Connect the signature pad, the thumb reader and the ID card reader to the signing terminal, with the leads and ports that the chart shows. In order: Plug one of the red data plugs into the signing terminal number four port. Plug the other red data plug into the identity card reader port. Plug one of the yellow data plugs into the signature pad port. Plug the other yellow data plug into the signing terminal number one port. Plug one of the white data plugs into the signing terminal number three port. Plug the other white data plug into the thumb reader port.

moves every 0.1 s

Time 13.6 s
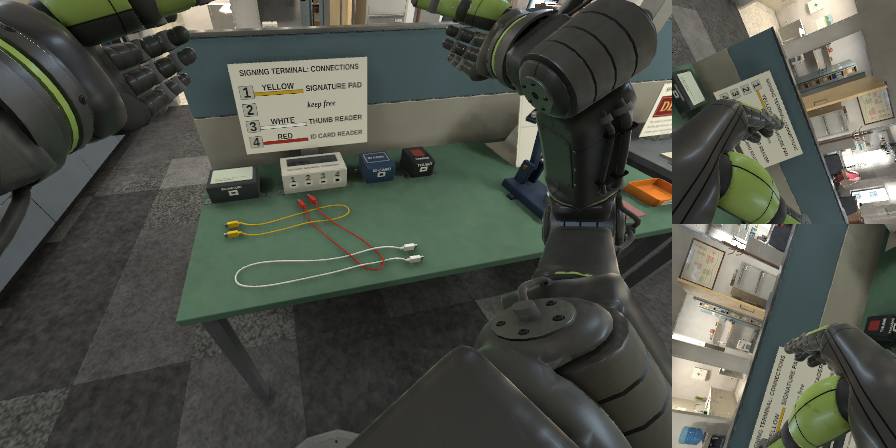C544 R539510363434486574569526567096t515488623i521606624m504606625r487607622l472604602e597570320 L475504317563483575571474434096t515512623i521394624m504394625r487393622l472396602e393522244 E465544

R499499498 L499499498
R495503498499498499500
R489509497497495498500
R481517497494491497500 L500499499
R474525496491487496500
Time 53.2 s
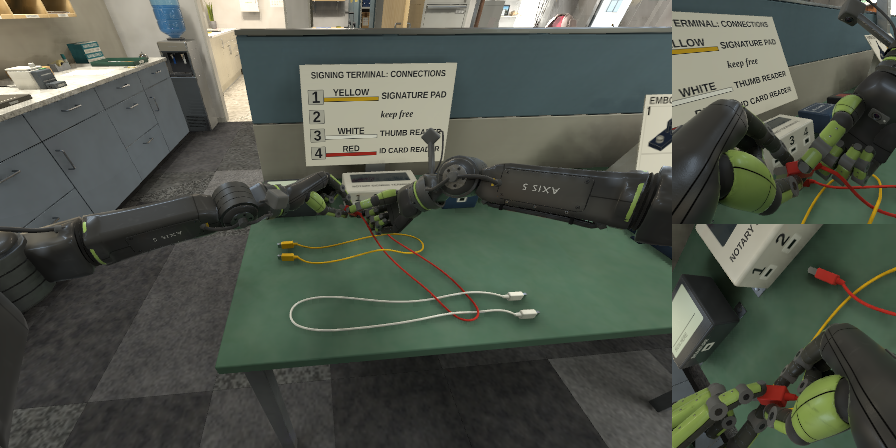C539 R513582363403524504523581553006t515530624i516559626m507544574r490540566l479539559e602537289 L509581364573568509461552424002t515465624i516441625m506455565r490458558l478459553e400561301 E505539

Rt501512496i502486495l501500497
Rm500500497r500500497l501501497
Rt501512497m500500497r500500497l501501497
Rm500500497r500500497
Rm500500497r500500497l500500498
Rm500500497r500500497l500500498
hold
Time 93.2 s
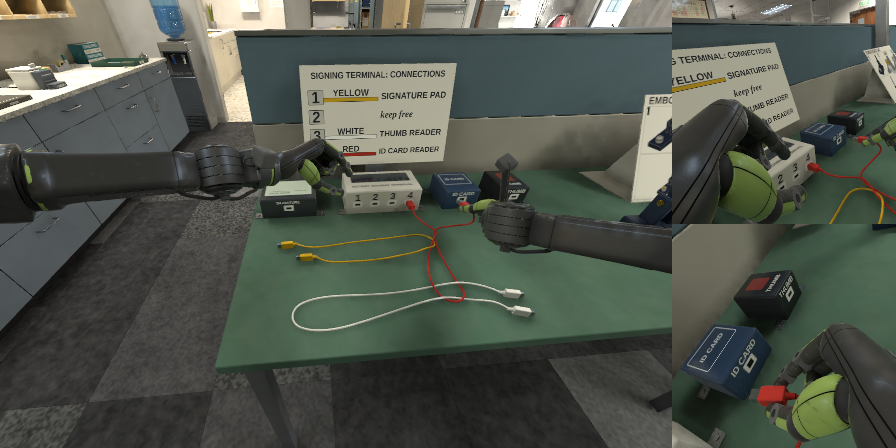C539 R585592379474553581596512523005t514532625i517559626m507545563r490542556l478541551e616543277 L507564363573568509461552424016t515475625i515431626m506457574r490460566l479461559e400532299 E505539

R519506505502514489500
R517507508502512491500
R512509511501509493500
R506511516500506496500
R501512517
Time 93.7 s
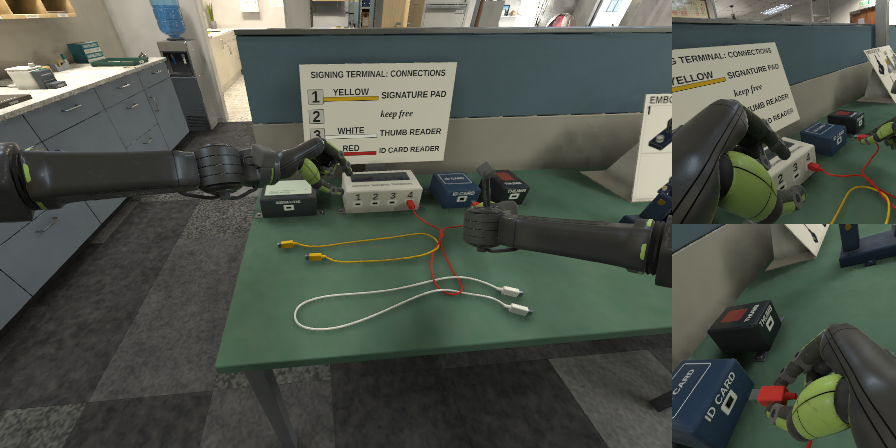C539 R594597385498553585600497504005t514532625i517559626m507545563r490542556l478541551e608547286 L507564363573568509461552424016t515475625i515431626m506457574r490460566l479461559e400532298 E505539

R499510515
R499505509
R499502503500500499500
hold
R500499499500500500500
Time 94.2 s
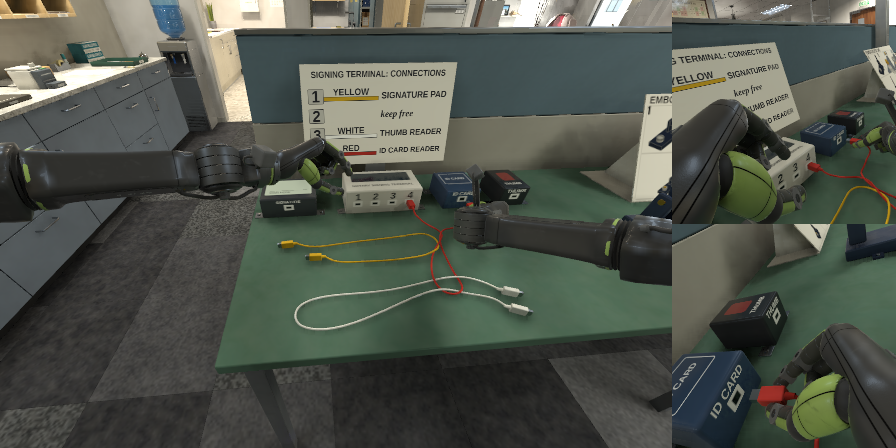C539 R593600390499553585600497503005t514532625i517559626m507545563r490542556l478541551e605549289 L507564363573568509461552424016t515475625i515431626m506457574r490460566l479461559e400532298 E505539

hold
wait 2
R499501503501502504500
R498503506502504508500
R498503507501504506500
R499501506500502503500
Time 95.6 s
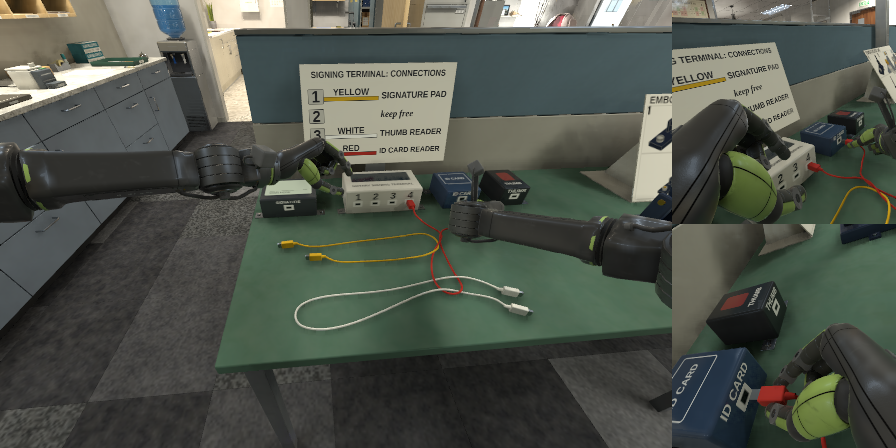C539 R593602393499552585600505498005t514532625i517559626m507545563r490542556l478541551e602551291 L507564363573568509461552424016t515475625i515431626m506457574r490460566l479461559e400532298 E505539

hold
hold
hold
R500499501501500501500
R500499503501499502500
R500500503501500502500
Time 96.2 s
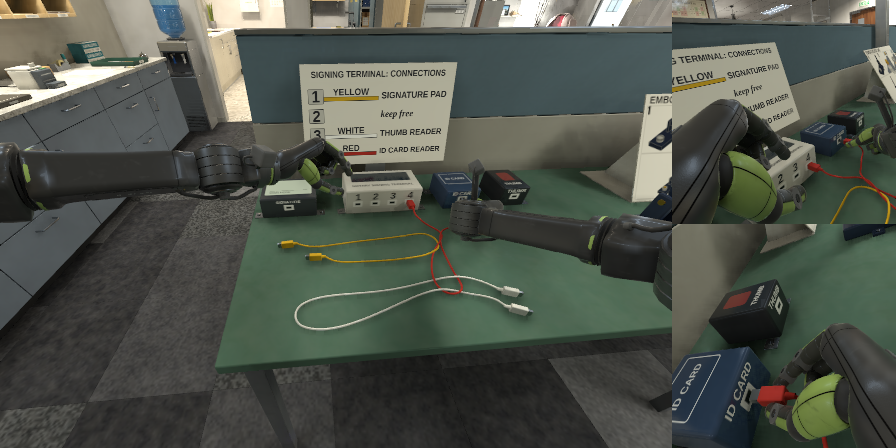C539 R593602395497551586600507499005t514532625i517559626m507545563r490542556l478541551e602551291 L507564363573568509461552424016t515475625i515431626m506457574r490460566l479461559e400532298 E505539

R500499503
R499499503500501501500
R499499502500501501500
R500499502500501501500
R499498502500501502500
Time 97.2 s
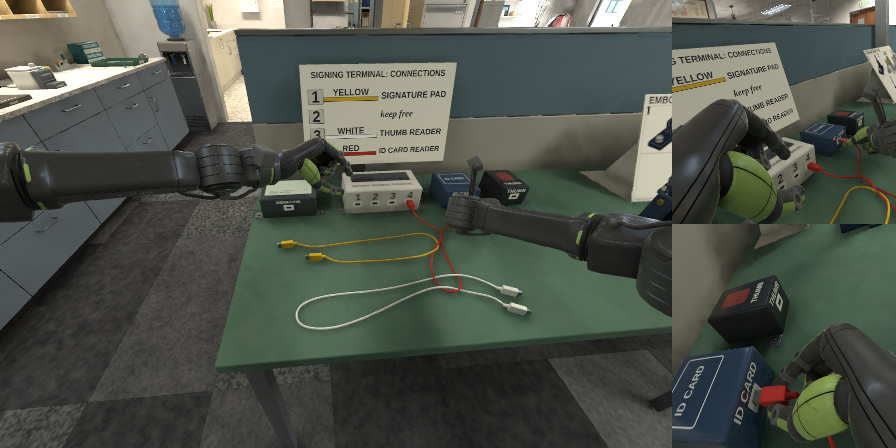C539 R592602397498551586599511496004t513533624i517559626m507545563r490543556l478541551e599552293 L507564363573568509461552424016t515475625i515431626m506457574r490460566l479461559e400532299 E505539

hold
hold
R499497502501502500500t504518494i502482493
R498497503500505501500t505526490i504474488r500500501
R497497504500506501500t506528489i504472487
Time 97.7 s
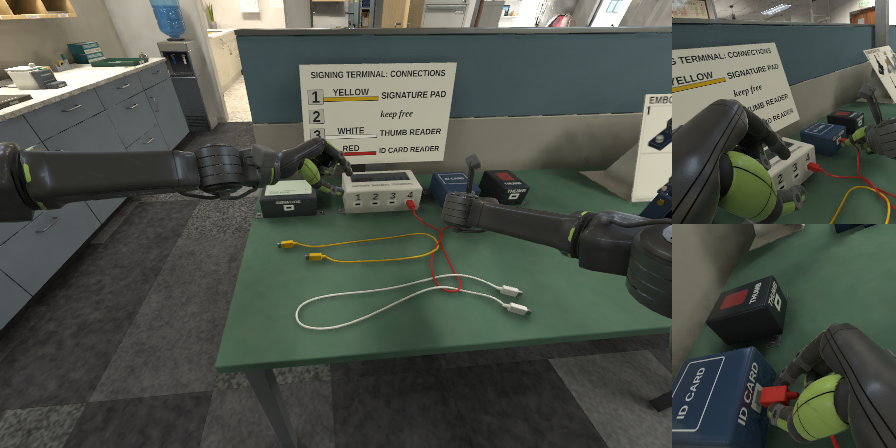C539 R592602398501552586599512491004t512533624i516558626m507545563r490543556l478542551e597553295 L507564363573568509461552424016t515475625i515431626m506457574r490460566l479461559e400532299 E505539

R497498505500506501500i505472487
R498498505501504501500t508528489r500500499
R498498506
R498498507
R498498508500500500500
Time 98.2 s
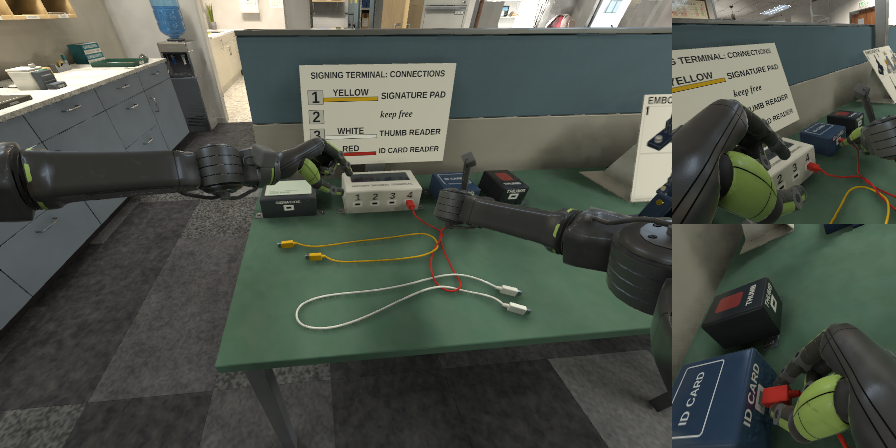C539 R592602400506551586598513486003t510534624i517559626m507545563r490543556l478541551e594554297 L507564363573568509461552424016t515475625i515431626m506457574r490460566l479461559e401532299 E505539

hold
Rt508527490
hold
hold
R498499508501500502500t509527489i505470485
R498499509501500504500
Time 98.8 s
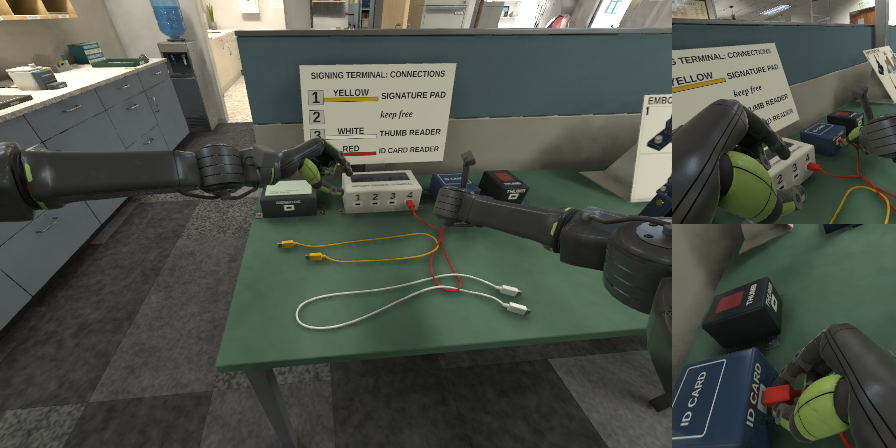C539 R592601400506552585598514485002t508535623i516559626m507545563r490543556l478541551e593554298 L507564363573568509461552424016t515475625i515431626m506457574r490460566l479461559e401532299 E505539

R498499509500500505500
R498499508500500505500
hold
hold
hold
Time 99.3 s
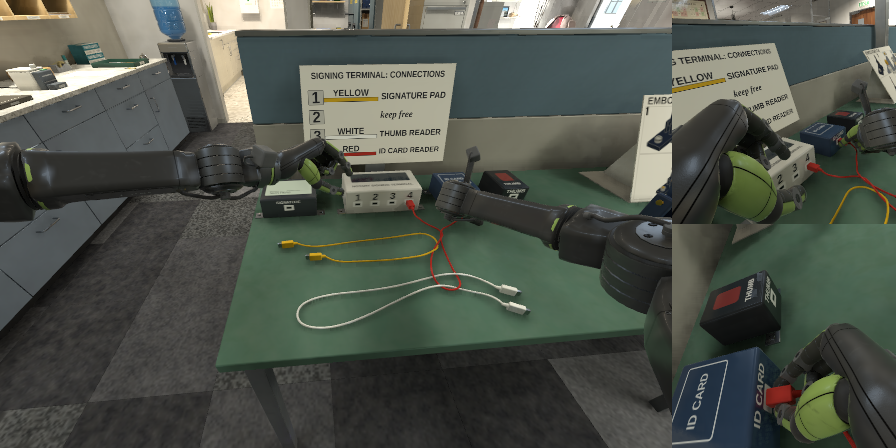C539 R592601402503552585597520484001t506536623i516559626m507545563r490543556l478541551e593554298 L507564363573568509461552424016t515475625i515431626m506457574r490460566l479461559e401532299 E505539

R498500507500502501500
R497500507500505503500
R497500507501507503500
R497500507501507503500
hold
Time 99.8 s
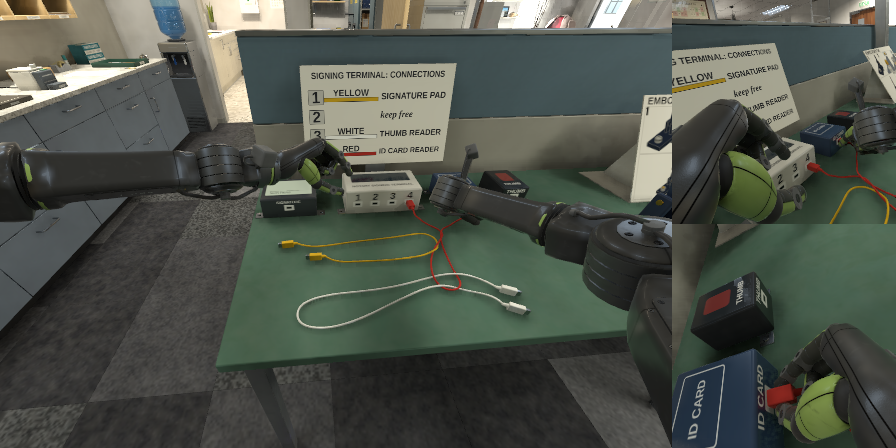C539 R592601402510553584593524474001t505537622i516559626m507545563r490543556l478541551e589555300 L507564363573568509461552424016t515475625i515431626m506457574r490460566l479461559e401532299 E505539

hold
hold
R499500500t512520493i504475489
R499500495t509513497i503482494
R499500496500500500500t502505499i500494498
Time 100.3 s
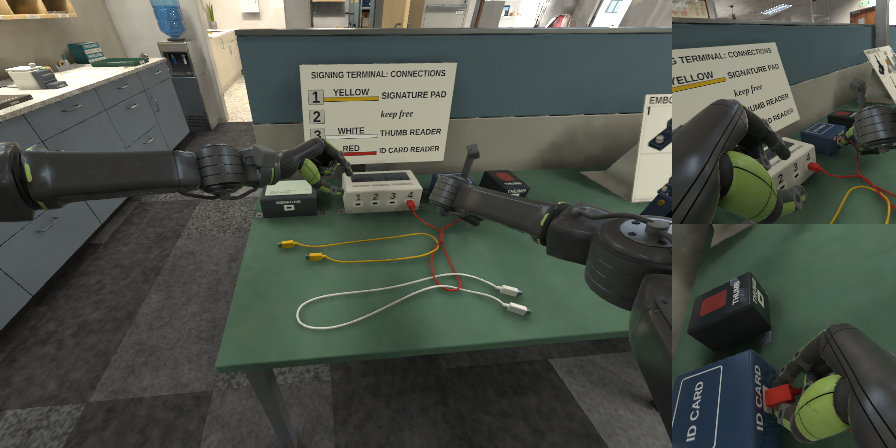C539 R592601400510553585593525474001t507536623i517559626m507545563r490543556l478541551e590554299 L507564363573568509461552424016t515475625i515431626m506457574r490460566l479461559e401532299 E505539

Rt498500500i499501500
Rt498498499i499503499
R499499497t499496499i499504499
R499498495t505492501i499506499m500498503r500500503l500500503
R500495493t506493501i498506499m500498507r500499503l500499503
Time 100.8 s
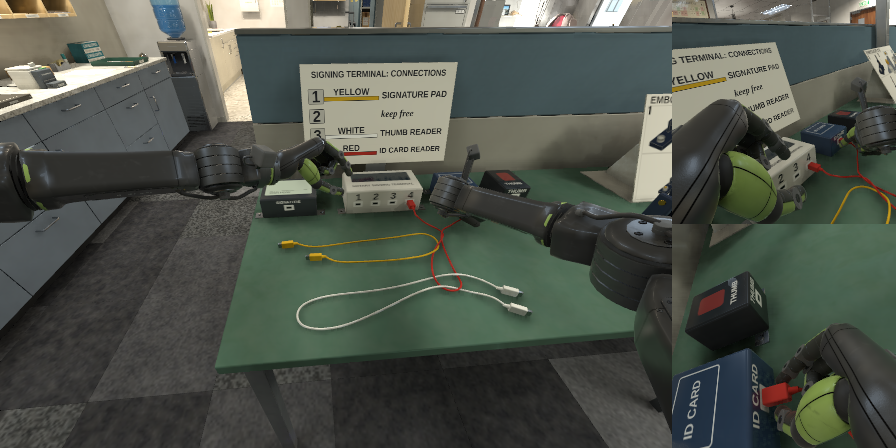C540 R592601399510553584593525474009t506531622i516566626m507545564r490543556l478541552e591554298 L507564363573568509461552424016t515475625i515431626m506457574r490460566l479461559e400532298 E505539

R500489489t507494502m499498507r500498507l501498506
R498483485t505497501i500501500m499500506r500499504
R497474480500499501500m500500502r500500504l500500503
R495468477499496502500t502500500m500500502r500500502l500500502e521477486
R491472478498491505500m500500502r500500502
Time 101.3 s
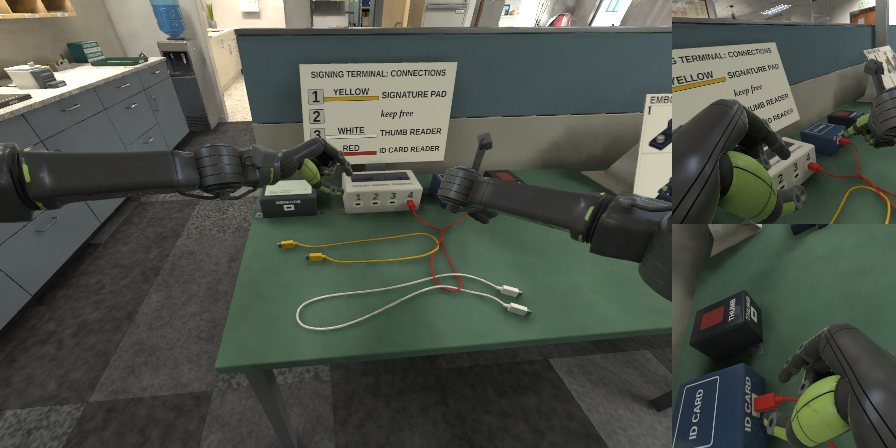C540 R590591390507553584594526476015t514525624i515569625m506543571r490541564l478540558e599546293 L507564363573568509461552424016t515475625i515431626m506457574r490460566l479461559e400532298 E505539

R487481481496487508500t501500500m500500502r500500502
R485486483496485509500m500501502l500500501
R484487484496485509500r500499501
R484487484496484509500
R484487484496484509500
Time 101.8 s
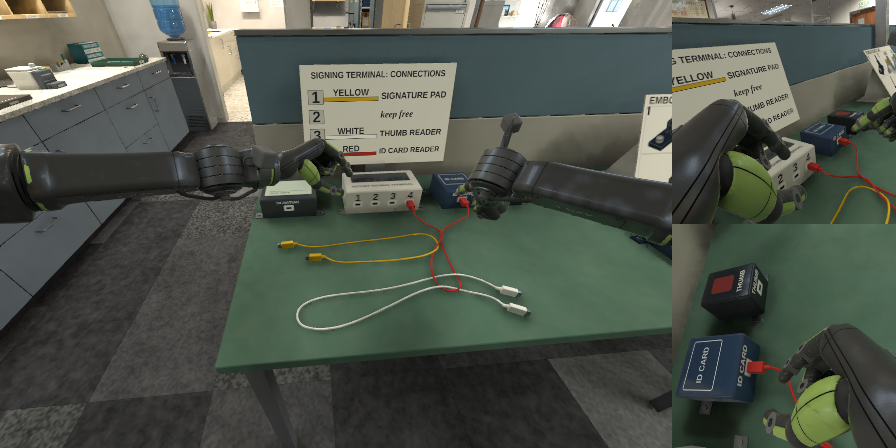C539 R580583381476557578592540499016t515525624i515569625m506544574r490540566l478539559e611541282 L507564363573568509461552424016t515475625i515431626m506457574r490460566l479461559e400532298 E505539

R484487483495484509500
R485487484495485509500
R488490488496488508500
R491493491498491505500
R495496495499495503500
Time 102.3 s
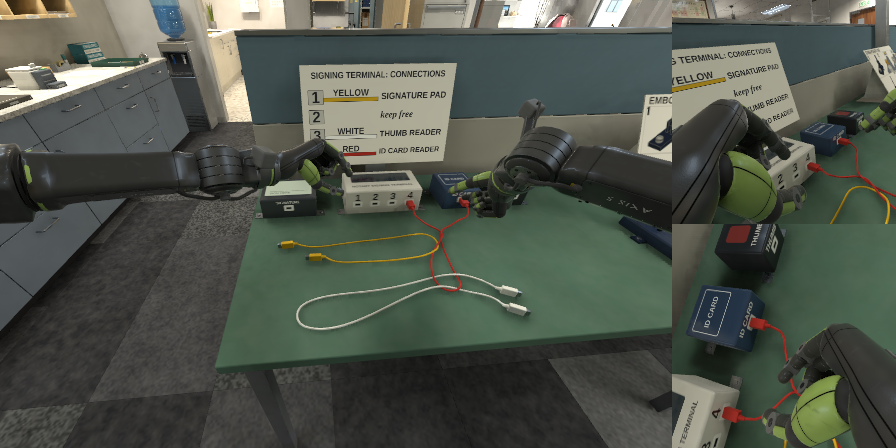C539 R572578373450557565583553518016t515525624i515569625m506544574r490540566l478539559e618541275 L507564363573568509461552424016t515475625i515431626m506457574r490460566l479461559e400532299 E505539

R498498498
hold
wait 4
R499500499
hold
hold
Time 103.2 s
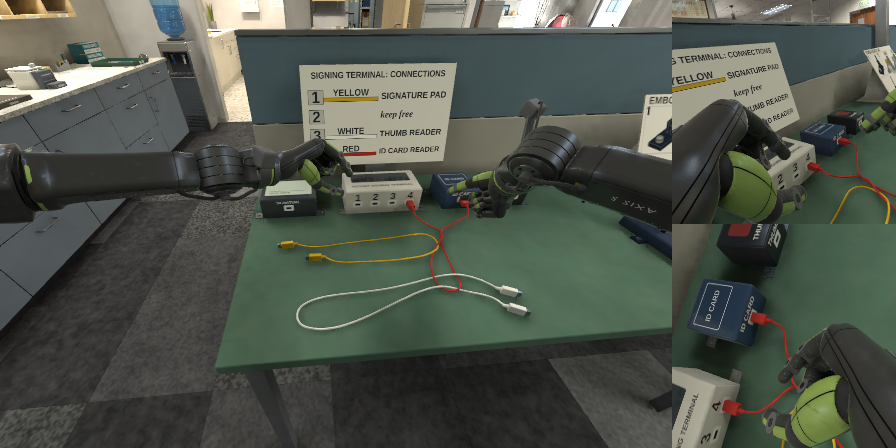C539 R571578373448557564582554519016t515525624i515569625m506544574r490540566l478539559e618541275 L507564363573568509461552424016t515475625i515431626m506457574r490460566l479461559e400532299 E505539

hold
B500504503
B500515513
R498498499 B499530527
B498543538
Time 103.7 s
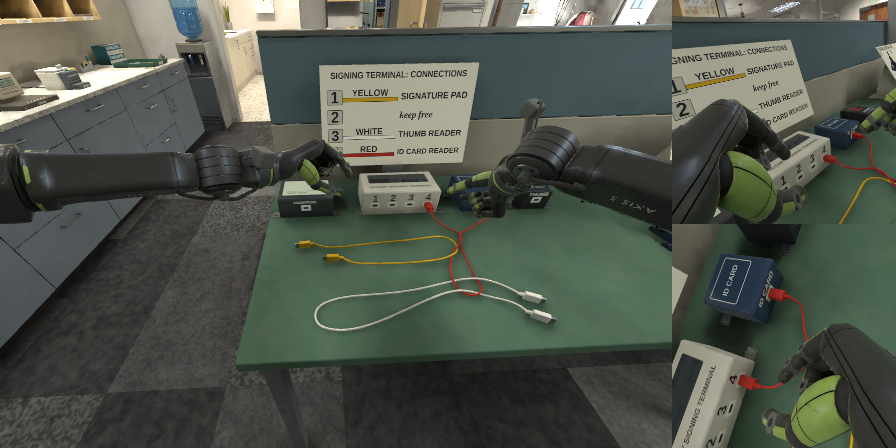C539 R570578373448556564582555519016t515525624i515569625m506544574r490540566l478539559e618541273 L506564363572568509461552424016t515475625i515431626m506457574r490460566l479461559e401532300 E505539

B498550543
B498550543
B498543537
B499531527
B500515514
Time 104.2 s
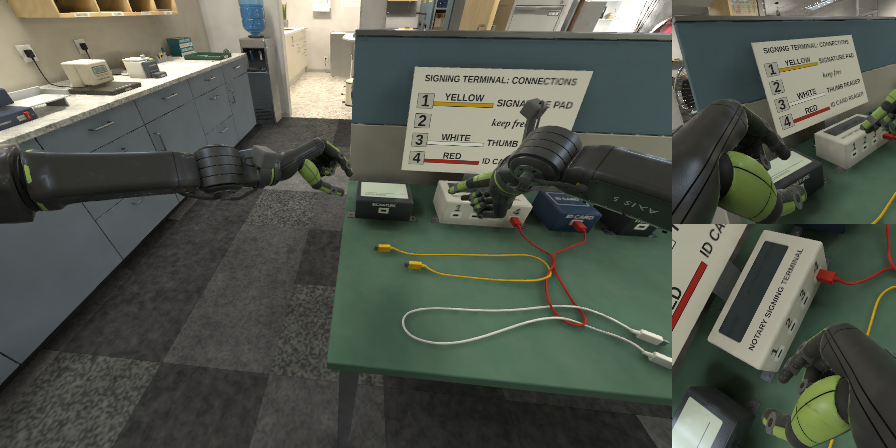C539 R572577373449557564582554518016t515525624i515569625m506544574r490540566l478539559e621541274 L508564363573568509461552424016t515475625i515431626m506457574r490460566l479461559e404532299 E505539

hold
hold
hold
hold
hold
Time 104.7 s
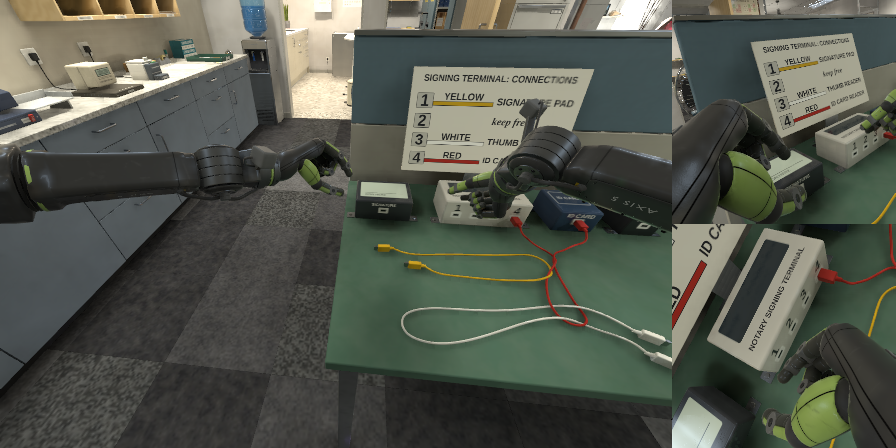C539 R571578373448557564582554519016t515525624i515569625m506544574r490540566l478539559e618541275 L507564363573568509461552424016t515475625i515431626m506457574r490460566l479461559e400532299 E505539

hold
hold
hold
L502505499497498501500
L503513500494496502500
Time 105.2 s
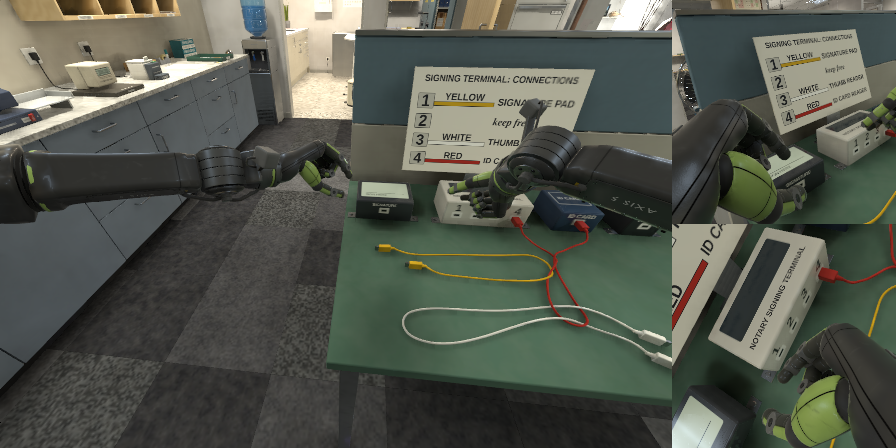C539 R571578373448557564582554519016t515525624i515569625m506544574r490540566l478539559e618541275 L507566363572569509462549422016t515475625i515431626m506457574r490460566l479461559e401533299 E505539

L506521500490495503500
L507526500487493504500
L508528500487492504500
L508528500487492504500
L507528501487492504500
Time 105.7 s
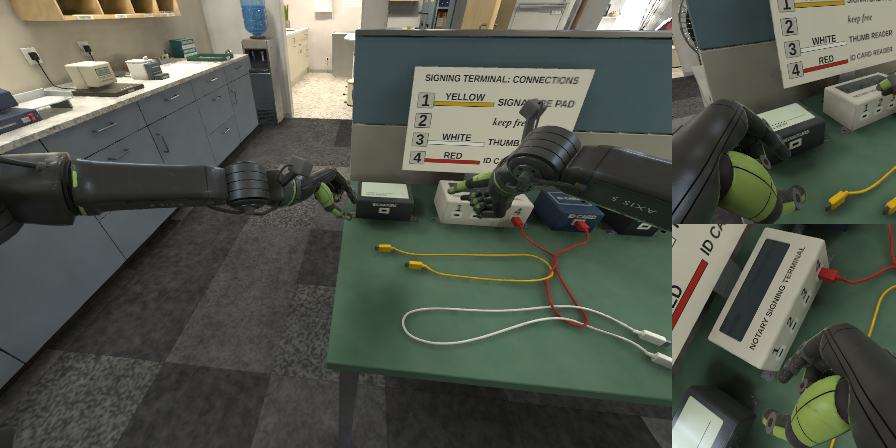C539 R571578373448557564582554518016t515525624i515569625m506544574r490540566l478539559e618541275 L511581363566575501471526408016t515475625i515431626m506457574r490460566l479461559e406535304 E505539

L507529501486491504500
L507529501486491504500
L507527500487492505500e520498510
L506522500490494504500e520497509
L505515500493496502500
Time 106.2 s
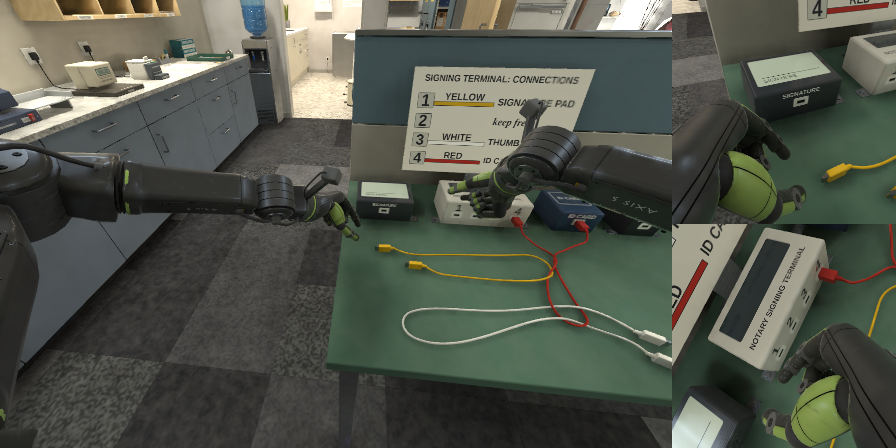C539 R571578373448557564582554518016t515525624i515569625m506544574r490540566l478539559e618541275 L515596364560579492483503401016t515475625i515431626m506457574r490460566l479461559e416536309 E505539

L502507500496498501500
hold
L499499499
hold
L500500499500499500500
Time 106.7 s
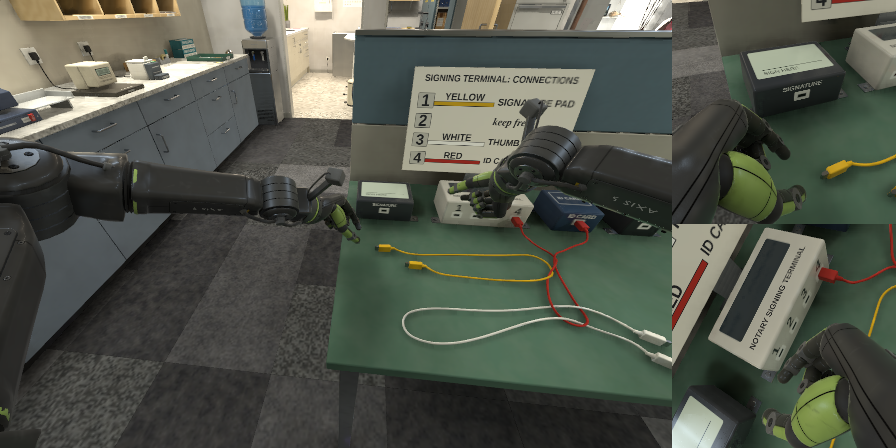C539 R571578373448557564582554519016t515525624i515569625m506544574r490540566l478539559e618541275 L515598364560580490484500401016t515475625i515431626m506457574r490460566l479461559e418536310 E505539

R499499496499497502500 L507504498500497500500
R498498492498493504500 L514508497500496500500
R498498489497489506500 L517510497500495500500
R498498486496486508500 L517510497500494500500
R498497485496485508500 L517510497500494500500
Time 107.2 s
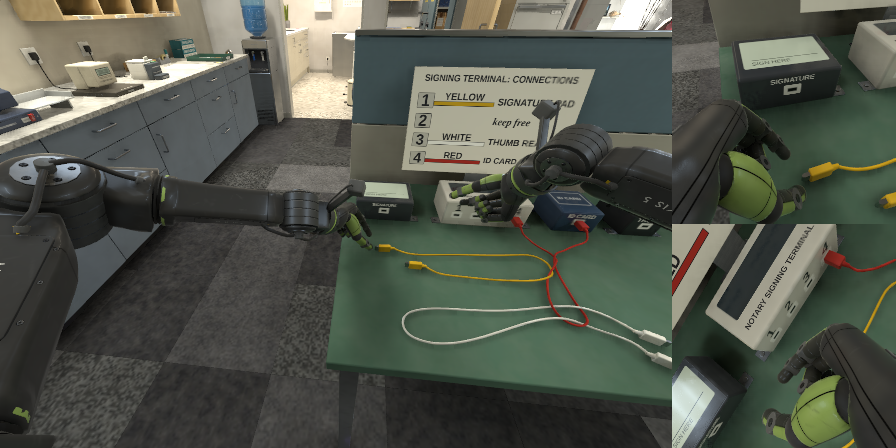C539 R570577367432553550572563529016t515525624i515569625m506544574r490540566l478539559e621543270 L523603363560580496493500400016t515475625i515431626m506457574r490460566l479461559e423542313 E505539

R497496485496485509500 L515510498501495500500
R496497485496485509500 L511509498
R496498485496485509500 L507507498500499500500t500494500i500507500
R496498485496485508500 L505507499
R496498485496485508500 L504507499t500494500i500508500
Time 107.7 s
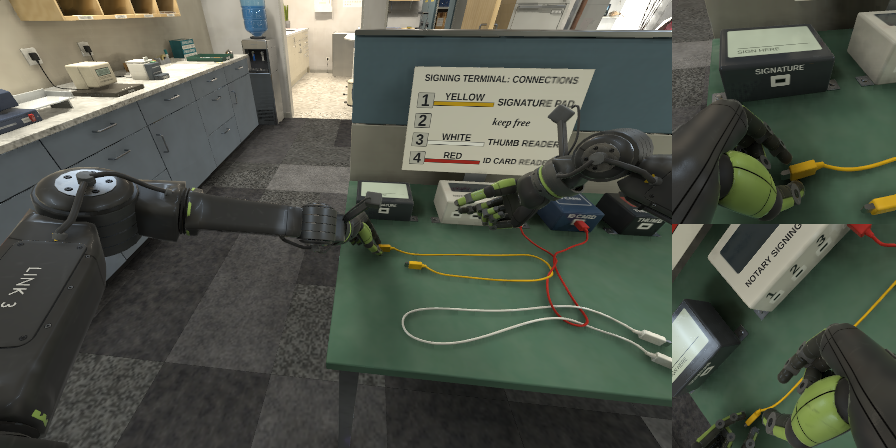C539 R567576358414544525550576542016t515525624i515569625m506544574r490540566l478539559e625547265 L529608362560580498497500400008t515470625i515437626m506457574r490460566l479461559e428547315 E505539

R495497486496485509500 L502503499t500494500i501508500
R493498487497486508500 Lt500495500i501508500
R489501489497488506500 Lt499494499i501508499
R484503492498491505500
R477506495499495503500 Lt500493498i502508497m500500499
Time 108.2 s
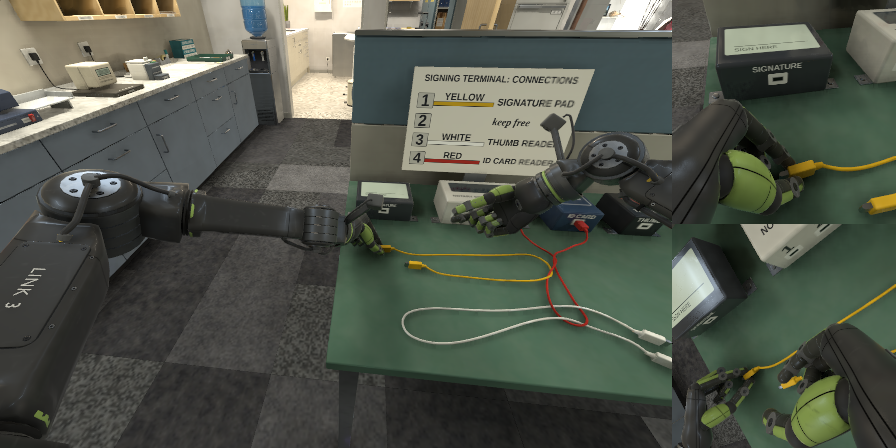C539 R561576352406533504531583546016t515525624i515569625m506544574r490540566l478539559e625551266 L529608362560580498497500400001t516466625i516445626m506457574r490460566l479461559e429548316 E505539

R474507498 Lt500488496i502513495m500500497r500500497l500500498
R477506499e495499508 Lt501484494i503516493l501500497
R483504499500500500500e496497506 L499499499t500486495i502513495m500500497r500500497
R490502499 L499492499t500492497i502508497m500500497r500500497l501499497
L500484499t500493498i501507498m500500497
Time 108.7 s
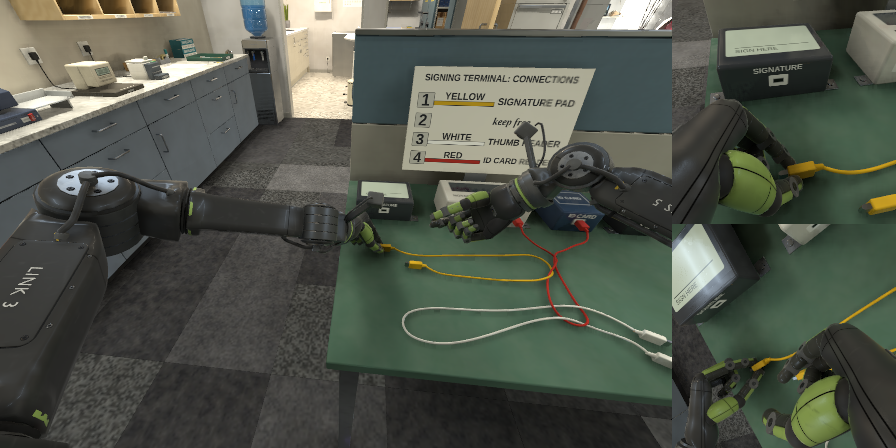C539 R553579352405532503530583546016t515525624i515569625m506544574r490540566l478539559e623550269 L529606362560580498497500400000t515465624i517445626m506456569r490460562l479460555e429547315 E505539

L501476498503502499500m500500497r500500497l500500498e499484498
L501474496505504499500m500500497r500499498l500500498
L502476494509507498500r500499498l500499498
L504480492513510497500
L505482491514512496500t501492498i501509497m500499499r500499499
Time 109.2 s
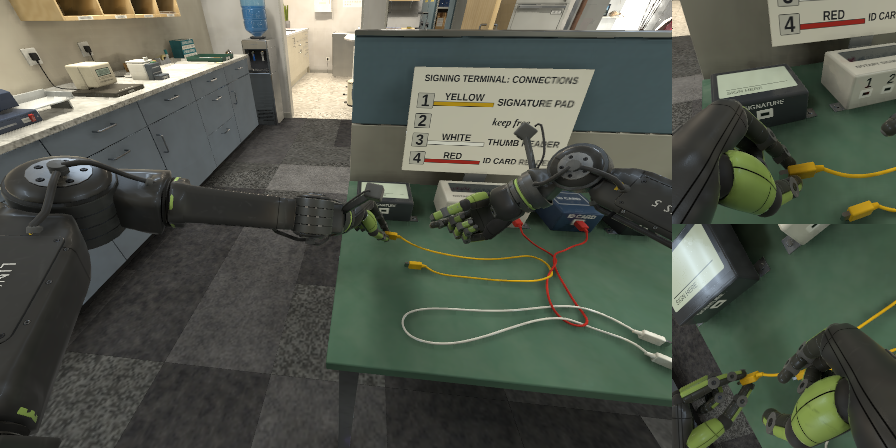C539 R553580352405533503530583546016t515525624i515569625m506544574r490540566l478539559e623551269 L531595360563577503485516402000t515465624i517445626m506456566r490459559l479459553e426543314 E505539

L505483491514512496500t501493498i500508497
L505483491514512496500r500499499
L505483491515512496500
L505483491515512496500e490526498
L505484491514511496500t501492498e490529498
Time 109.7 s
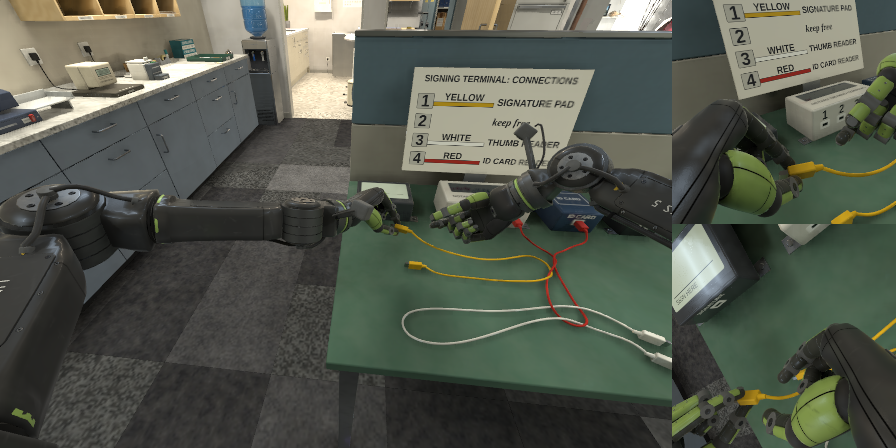C539 R553580352405532503530583547016t515525624i515569625m506544574r490540566l478539559e623551269 L535586355570571508466543416000t515466624i516445626m506455565r490458558l479459553e419551313 E505539

L503487494511509497500e492523497
L502491495508507498500m500500499e496518498
L501494497505504498500e499511499
hold
Lt502492498
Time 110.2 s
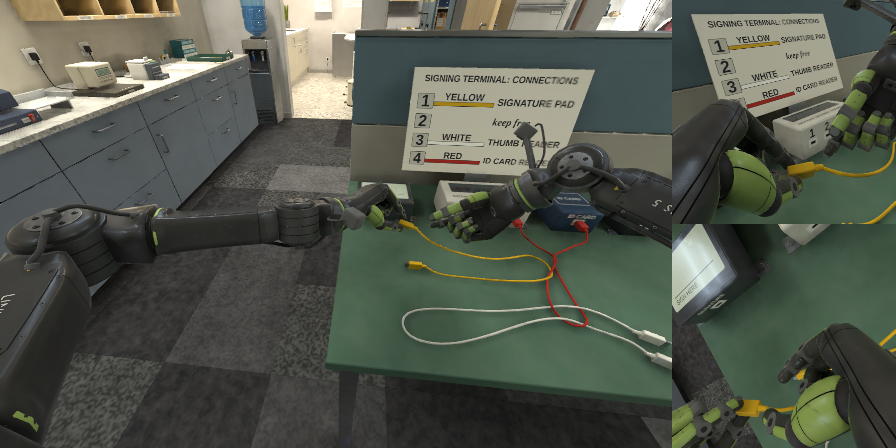C539 R553580352405533503530583547016t515525624i515569625m506544574r490540566l478539559e623551269 L536582354573568509460553425000t515466624i516445626m506455565r490458558l479459553e417559312 E505539

hold
hold
hold
R498498499 L498499499
L497498500
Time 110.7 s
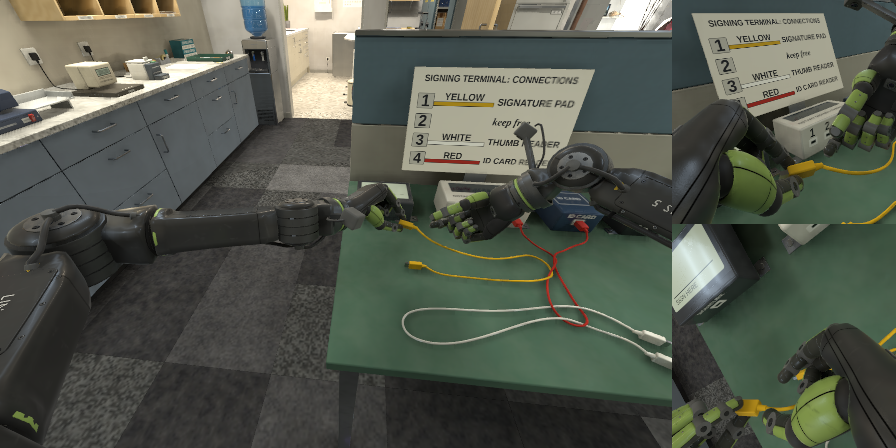C539 R552579352405532503530583546016t515525624i515569625m506544574r490540566l478539559e623551269 L536582354573568509460552425000t516466624i516445626m506455565r490458558l479459553e417559312 E505539

hold
L499499499
hold
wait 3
R498499499
R491500499501499501500
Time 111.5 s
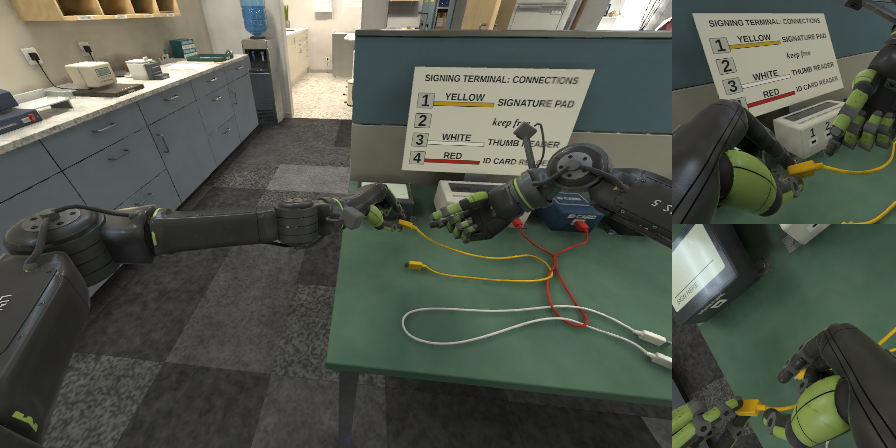C539 R552579352405533503530583546016t515525624i515569625m506544574r490540566l478539559e623550269 L536582354573568509460552425000t516466624i516445626m506455565r490458558l479459553e417559312 E505539

R483502499501498502500
R480504499502498502500
R481504499502498501500
R484503499501499501500
R486502499t500504500i499496500
